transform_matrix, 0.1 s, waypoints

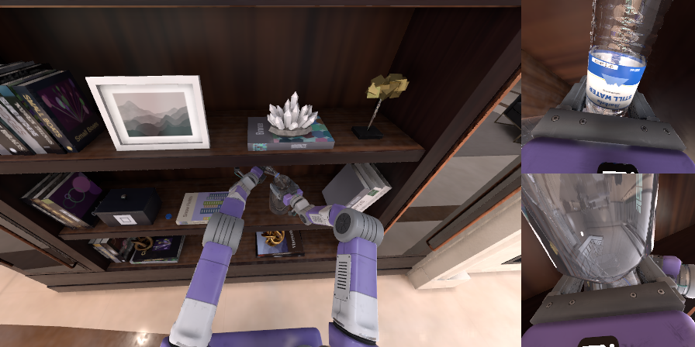R 714 -134 233, 88 47 0, -47 88 0, 85. L 773 -69 318, 82 -58 0, -21 -30 93, 66. Camera 54 -4 907, 74 -3 -67, -5 -100 0
right matrix: -0.001 -0.468 0.884 0.714 0.001 0.884 0.468 -0.134 -1.000 0.001 -0.001 0.233; gripper: 0.085
left matrix: 0.539 -0.207 0.817 0.773 0.760 -0.299 -0.577 -0.069 0.364 0.932 -0.004 0.318; gripper: 0.066

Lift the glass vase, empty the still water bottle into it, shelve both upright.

right matrix: 0.001 -0.468 0.884 0.714 0.001 0.884 0.468 -0.133 -1.000 0.000 0.002 0.236; gripper: 0.075
left matrix: 0.526 -0.238 0.817 0.770 0.742 -0.341 -0.577 -0.072 0.416 0.909 -0.003 0.322; gripper: 0.060
